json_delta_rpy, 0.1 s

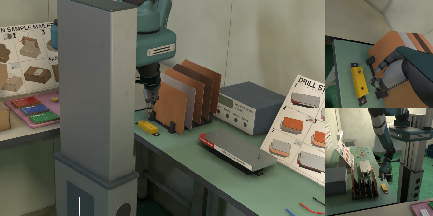R 295 159 91, 5 2 -100, 85 52 6, 8, tips 15 30 124, 16 63 125, 6 44 74. Base. Camera -1028 -1142 849, 67 63 -38, 70 -72 5

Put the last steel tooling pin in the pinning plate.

{"arm": {"position": {"x": 1.4, "y": 7.1, "z": -6.6}, "rotation": {"roll": -0.2, "pitch": 0.2, "yaw": 1.0}}}
